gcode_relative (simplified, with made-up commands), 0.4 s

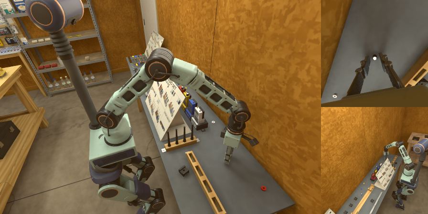R 515 -268 879, 0 -1 -100, -74 -67 1, 35. Base. Camera 114 -658 1590, 18 77 -61, 95 -30 -9

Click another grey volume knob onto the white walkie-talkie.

G91 G1 X0.2 Y0.0 Z-2.9 A0.0 B0.0 C0.0 S1.0
